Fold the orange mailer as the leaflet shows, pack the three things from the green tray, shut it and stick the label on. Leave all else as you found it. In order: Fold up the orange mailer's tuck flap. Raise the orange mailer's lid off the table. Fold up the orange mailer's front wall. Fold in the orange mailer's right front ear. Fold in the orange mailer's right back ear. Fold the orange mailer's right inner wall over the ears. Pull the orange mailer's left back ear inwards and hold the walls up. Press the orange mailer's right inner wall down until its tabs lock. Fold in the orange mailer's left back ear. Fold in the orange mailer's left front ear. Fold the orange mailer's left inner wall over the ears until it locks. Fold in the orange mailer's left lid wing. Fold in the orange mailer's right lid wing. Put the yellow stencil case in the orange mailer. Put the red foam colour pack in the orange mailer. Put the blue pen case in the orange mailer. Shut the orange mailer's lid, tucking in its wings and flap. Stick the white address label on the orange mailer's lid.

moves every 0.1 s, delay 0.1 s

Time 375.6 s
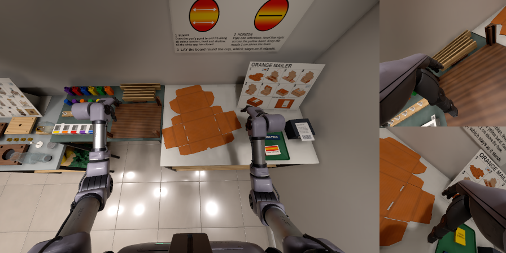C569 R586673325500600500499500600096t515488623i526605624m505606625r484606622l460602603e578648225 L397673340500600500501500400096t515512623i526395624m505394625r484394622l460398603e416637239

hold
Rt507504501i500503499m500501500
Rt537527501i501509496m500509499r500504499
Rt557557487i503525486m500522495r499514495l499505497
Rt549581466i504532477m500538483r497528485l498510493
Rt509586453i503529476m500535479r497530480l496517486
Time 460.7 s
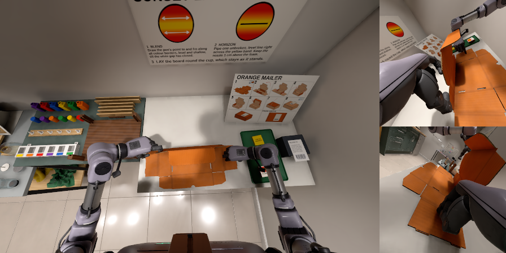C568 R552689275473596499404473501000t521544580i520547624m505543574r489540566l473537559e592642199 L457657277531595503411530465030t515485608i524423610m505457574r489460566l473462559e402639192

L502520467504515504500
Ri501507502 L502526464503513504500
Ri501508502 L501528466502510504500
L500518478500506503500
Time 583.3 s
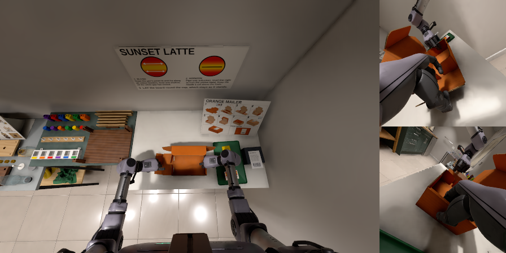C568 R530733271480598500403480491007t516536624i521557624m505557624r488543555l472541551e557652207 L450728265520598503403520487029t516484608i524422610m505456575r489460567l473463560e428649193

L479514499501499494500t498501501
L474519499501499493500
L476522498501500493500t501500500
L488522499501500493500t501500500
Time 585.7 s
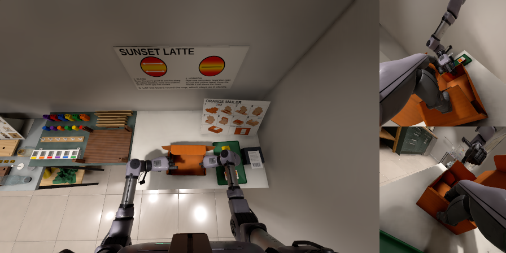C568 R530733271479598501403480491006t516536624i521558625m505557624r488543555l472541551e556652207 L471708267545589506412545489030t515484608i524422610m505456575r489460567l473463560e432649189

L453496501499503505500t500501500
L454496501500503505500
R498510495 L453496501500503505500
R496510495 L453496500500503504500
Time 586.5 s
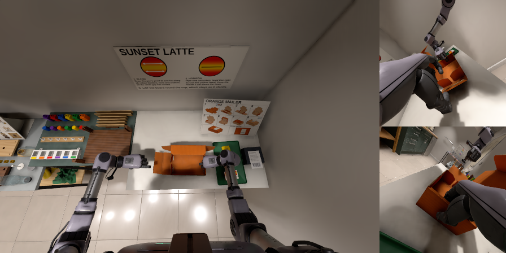C568 R529733271480598501402480491006t516536624i521557624m505557624r488543555l472541551e556652206 L431708268534594501406534497031t515485608i524422610m505456575r489460567l473463560e402638198

L468521504500503503500
L484511502
hold
L499501498
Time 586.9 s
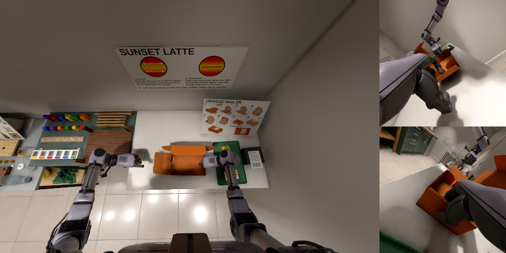C568 R529733270480598501402480491006t516536624i521557624m505557624r488543555l472541551e556652206 L423713270532595500405532500031t515485608i524422610m505456575r489460567l473463560e402639204

hold
Lt500500501i500500502
Lt500503506i500494508m500500509
Lt500512514i501482514m500493529
Lt500522514i502476512m500465546
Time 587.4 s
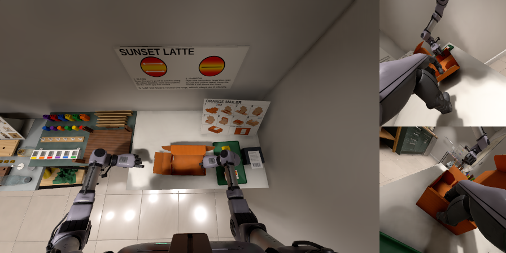C568 R529733271480598501402480491006t516536624i521557624m505557624r488543555l472541551e556652206 L423713270531595500405531500032t515486610i524420613m505457577r489460567l473463560e402639204

Lt500522507i502479504m500445538
Lt500513501i500495501m500453519
Li500499500m500475503
Lt500503499m500486499
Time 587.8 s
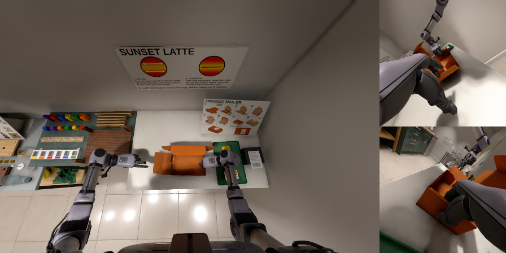C568 R529733271480598501402480491006t516536624i521557624m505557624r488543555l472541551e556652206 L423713270531595500405531500094t515510624i526394624m505407626r489460567l473463560e402639204

hold
L498501499t500496501i500501500m500501500
L490514502t500492501i500505500m500509500
L480531505500501498500t500489501i499507500m500512500
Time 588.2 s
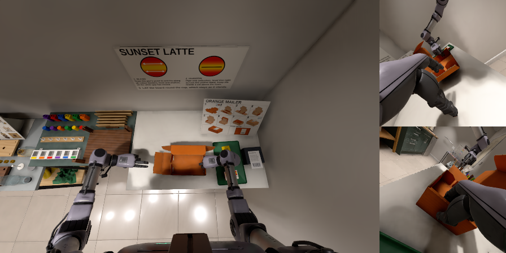C568 R529733270480598501402480491006t516536624i521557624m505557624r488543555l472541551e556652207 L423714270531595500405531500096t515510624i526398625m505397625r489460567l473463560e403639206

L492533504500501497500t500489500i499509499m500511500
L519523501t500489500i499509500m500511500
L537516498499500499500t500489500i499509500m500511500
L542510498500500497500t500489500i499510500m500511500
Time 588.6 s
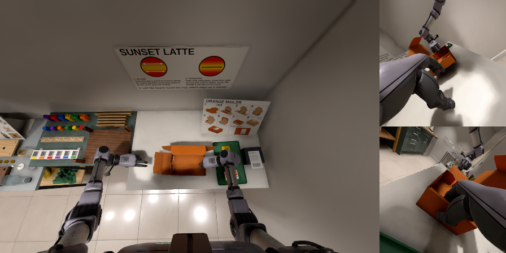C568 R529734270480598501402480491006t516536624i521557624m505557624r488543555l472541551e556652206 L425726271535594500406535501070t515495624i525409625m505412625r489460567l473463560e411643215

L542502499500500494500t500489500i499510500m500511500
L541494498500500493500t500489500i499511500m500511500
L541485498500500493500t500490500i499511500m500510500
L541480498500500493500t500491500i499511500m500505500
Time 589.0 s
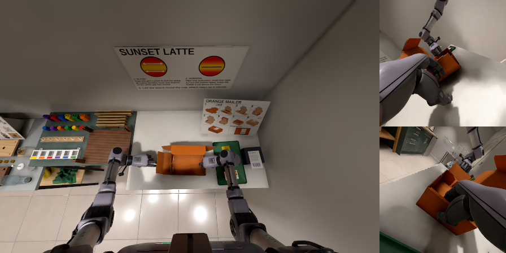C568 R529733271480598500402480491006t516536624i521557624m505557624r488543555l472541551e556652206 L442727271542591500409542501046t515483624i523421625m505425625r489460567l473463560e418646213

L542479499500500493500t500498500i500505500m500503500
L543482499499500492500t500497500i500504500
L540491498499500491500m500502500r500500499l500500499
L535502498500500490500t501489498i500506499m500505499r500500497l500500498
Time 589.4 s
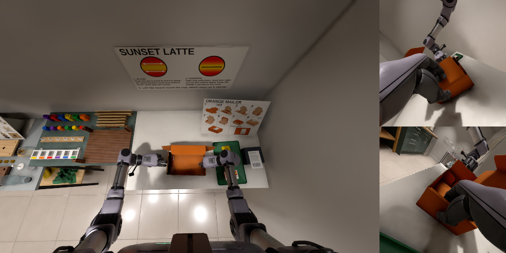C568 R529733271480598501402480491006t516536624i521557624m505557624r488543555l472541551e556652207 L461718271551586500414551501031t515477624i523430625m505432625r489460567l473463560e426649206

L525509498500500491500t502481495i499509498m500509497l500500497
L516512499500500492500t500502500i500498500m500498500r500500501l500500501
L508512499500500493500i501494502
L503511498500500493500t498515504m500494502
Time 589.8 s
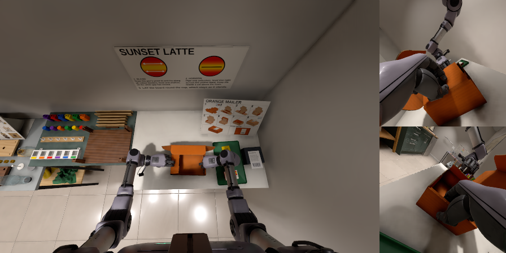C568 R529734271480598501402480491007t516535624i521557624m505557624r488543554l472541551e556652206 L473720271563577500423563501011t517462620i522435624m505436624r489460565l473463559e433650212

L502510497500500494500t497518505i500498500
L499507497t496522506
L498506498t496525505
L497506498t495528505
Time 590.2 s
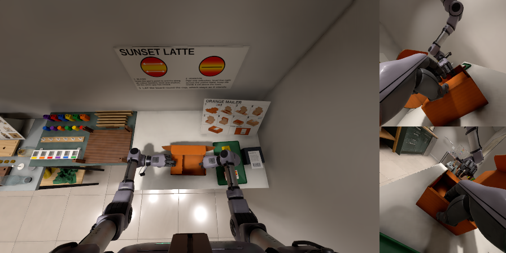C568 R529734270480598501402480491006t516535624i521557624m505557623r488543554l472541551e556652206 L474721271569573499427569501014t518461621i522431625m505432625r489459566l473462560e433650216

L496505497t495531505
L495505497t494534505
L495506497t493536504
L495506498t493538503
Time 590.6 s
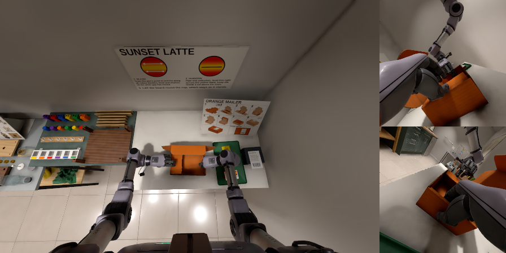C568 R529734271480598501402480491006t516535624i521557624m505557623r488543554l472541551e556652206 L473721271569573499427569501016t518462621i522431625m505432625r489459566l473462560e432650216

Lt493539503
Lt493539502
Lt492540501
Lt492541501
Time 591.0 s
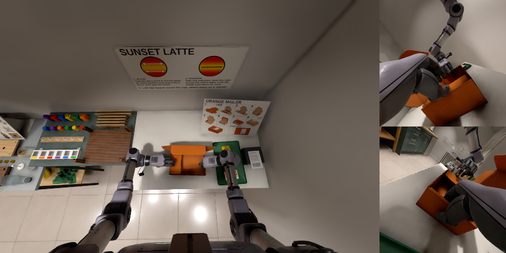C568 R529734271480598501402480491006t516535624i521557624m505557623r488543554l472541551e556652206 L473721271569572499428569501019t518465622i522431625m505432625r489459566l473462560e432650216

Lt491542501
L499507497500500505500t496516503i500502500m500503500
L501507498500501513500t497508502i500504500m500505500
L503505498501501518500t498506502m500505500
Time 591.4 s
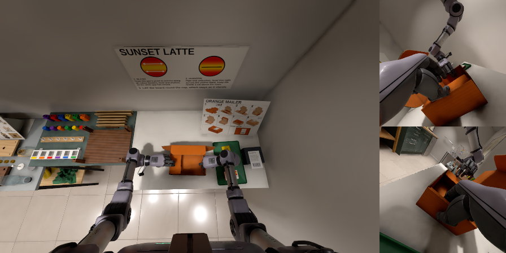C568 R529734271480598501403480491006t516535624i521557624m505557623r488543554l472541551e556652206 L473721271567574499426567501019t517466622i522432625m505433625r489459566l473462560e432650215

L504502499501500519500t498507503i500504500m500504500
L505500498501500519500t498506503i500504500
L505499498501500519500t498506502i500501500
L504499498500500519500t499494498i500506498m500507497r500500498l500500498
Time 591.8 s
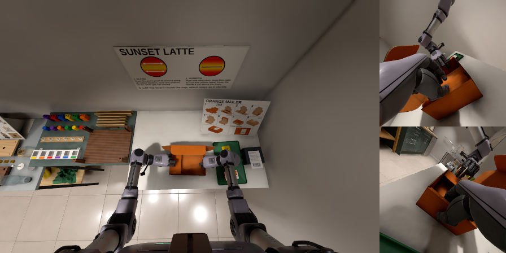C568 R529733270480598500402480491006t516535624i521557624m505557623r488543554l472541551e556652206 L474721271542591499409542502011t516464623i522437625m505438625r489459566l473462560e442652203

L504498499500499519500t501482493i499511496m500511495r500500497l500500497
L503497499501499515500t502482493m500510496r500500497
L501498499500500508500t501491497i500505499m500504499r500500497l500500498
L498500499t499514505i500494503m500491504r500501503l500500502
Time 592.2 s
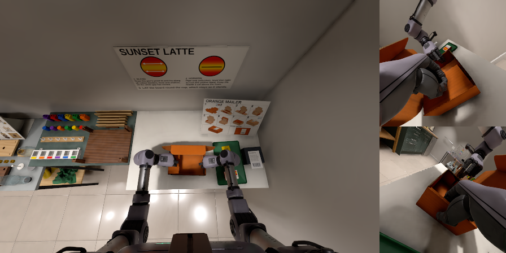C568 R529733270480598500402480491006t516536624i521557624m505557624r488543555l472541551e556652206 L476720271520598500402520501000t516454619i521444623m505448622r489459563l473462557e452652200

hold
Lr500500503
Li500497501l500500501
Lt500503501i500499500
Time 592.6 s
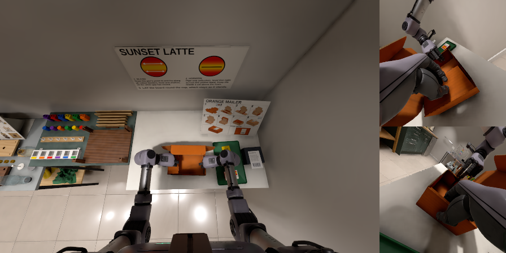C568 R529733270480598501403480491006t516536624i521557624m505557624r488543555l472541551e556652206 L476720271519598499402519502012t515466624i522439625m505439625r489460566l473462559e452652200

hold
hold
Lt499501500
hold
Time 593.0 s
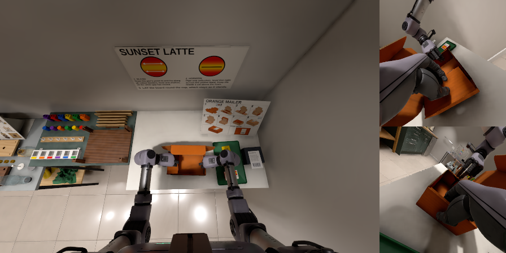C568 R529733270480598501403480491006t516536624i521557624m505557624r488543555l472541551e556652206 L476720271519598499402519502015t515468625i522438625m505439625r489460566l473463559e452652200

L498500499500500499500t499502500i500499500m500498500
L493497499500500496500t499506500i500495500m500495500
L487494499500500492500t500510500i501492500m500492500
L482493499500500489500t500510500i501488500m500490500
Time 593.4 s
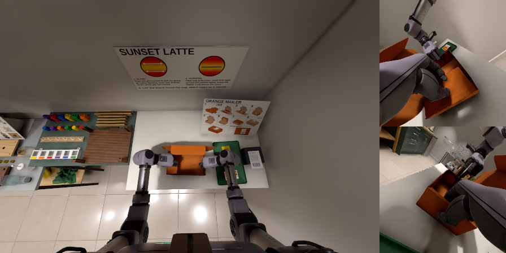C568 R529733270480598501403480491006t516536624i521557624m505557624r488543555l472541551e556652206 L474719271523597499403523502022t514472625i522436625m505435625r489460566l473463559e450652200

L479494499500500487500t501510500i501485500m500489500
L477497499500500486500i501487500
L476500499499500486500i501493500
L476503499499500486500t500501500i500501500
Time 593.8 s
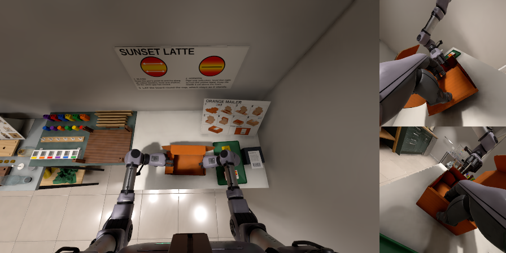C568 R529733270479598501403480491006t516536624i521557624m505557624r488543555l472541551e556652206 L465717271543590499410543502048t515483625i524419625m505423625r489460566l473463559e431650203

R498510496 L477507500500500486500
L481511500500500489500i500503500
L484514499500500492500
L491515499500500495500i500501500
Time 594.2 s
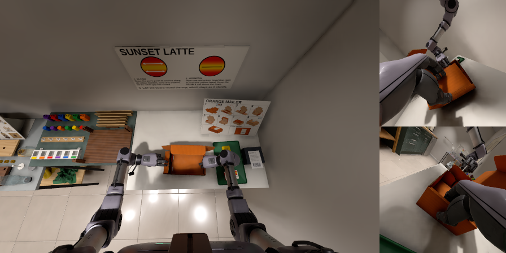C568 R529733270479598501403480491006t516536624i521557624m505557624r488543555l472541551e556652206 L457720271558581499419558502047t515484625i523422625m505423625r489460566l473463559e423648213

L498515499500500497500
L509510499
L518505498
L524502498
